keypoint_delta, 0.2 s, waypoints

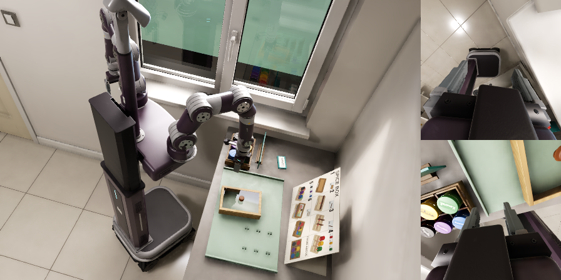R 273 1433 1007, 0 100 0, -36 0 -93, 52. L -387 1348 1419, 0 100 0, 87 0 49, 94. Base. Camera 1544, 7 77 63, 100 -9 0

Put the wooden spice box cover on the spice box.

R504502464518501487480500509 L500500500500500500500500500 B500500500
